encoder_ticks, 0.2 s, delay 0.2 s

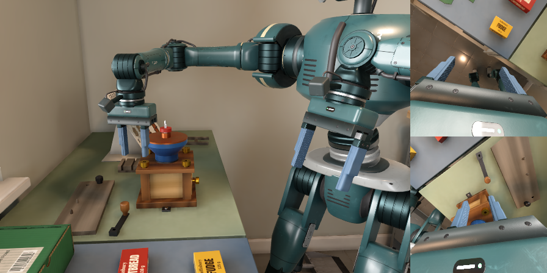R joints 89 65 -92 100 -91 88 1, 454 -346 185, -1 0 -100, 55 -83 -1, 44. L joints 89 40 -84 136 -105 90 75, 351 93 232, 30 -11 -95, -34 -94 0, 102. Torso joints 435. Base. Camera 845 333 444, -66 -70 -28, -73 68 0
3058,2787,1006,3184,1018,3049,2063,44,3056,2506,1091,3595,854,3069,2902,102,435,0,0,2048

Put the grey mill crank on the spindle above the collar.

2958,2608,985,2947,974,2937,1929,44,3055,2506,1091,3595,854,3069,2902,102,435,0,0,2048
